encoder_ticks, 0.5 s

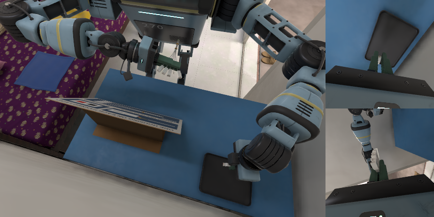R joints -52 146 86 128 58 -10 -53, 386 96 280, 4 98 -20, -2 -20 -98, 1. L joints 125 46 -96 75 93 -86 125, 616 348 95, 1 -1 -100, 99 11 1, 10. Torso joints 339. Base. Camera 738 126 699, -42 -9 -90, -21 98 0
1460,3704,3021,3505,2710,1938,1444,1,3465,2569,954,2896,3106,1074,3467,10,339,0,0,2048

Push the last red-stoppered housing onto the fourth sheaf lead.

1461,3703,3022,3506,2710,1938,1444,0,3554,2561,1024,3049,3188,974,3245,0,338,0,0,2048
